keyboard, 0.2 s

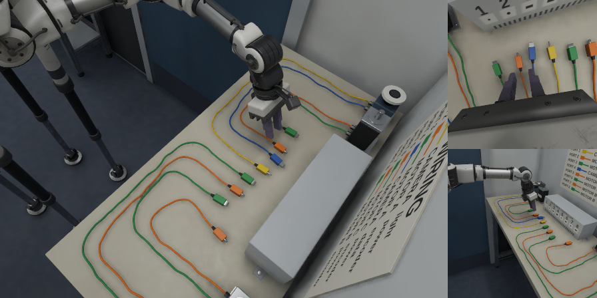R 167 680 461, 26 94 -23, -65 -1 -76, 26. Camera 751, 4 86 50, 100 -5 0

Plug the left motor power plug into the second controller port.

> d2 f3 s2
